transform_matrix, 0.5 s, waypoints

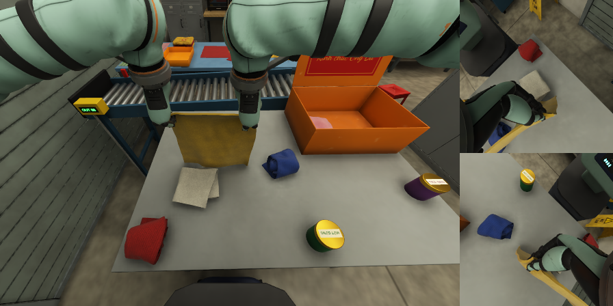R 530 -48 231, 69 -6 -72, -72 7 -70, 0, tips 13 36 105, 19 45 106, 4 42 105. L 526 152 242, 69 9 -72, 71 9 69, 0, tips 10 -33 105, 18 -37 104, 3 -41 107. Base. Head 0 36. Camera 212 1 475, 64 0 -77, 0 -100 0
right matrix: -0.090 -0.715 0.693 0.530 -0.996 0.065 -0.061 -0.048 -0.001 -0.696 -0.718 0.231; gripper: 0.000; thumb: 0.013 0.036 0.105; index: 0.019 0.045 0.106; middle: 0.004 0.042 0.105
left matrix: -0.124 0.714 0.689 0.526 0.992 0.090 0.086 0.152 0.000 0.694 -0.720 0.242; gripper: 0.000; thumb: 0.010 -0.033 0.105; index: 0.018 -0.037 0.104; middle: 0.003 -0.041 0.107
base: 0.000 0.000 0.000
head: 0.001 0.621

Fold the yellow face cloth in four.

right matrix: -0.088 -0.714 0.694 0.553 -0.996 0.065 -0.061 -0.048 -0.001 -0.697 -0.717 0.210; thumb: 0.020 0.080 0.077; index: 0.014 0.015 0.088; middle: 0.005 0.028 0.097
left matrix: -0.123 0.714 0.690 0.548 0.992 0.089 0.085 0.152 -0.001 0.695 -0.719 0.222; thumb: 0.019 -0.073 0.079; index: 0.014 -0.014 0.088; middle: 0.005 -0.024 0.096
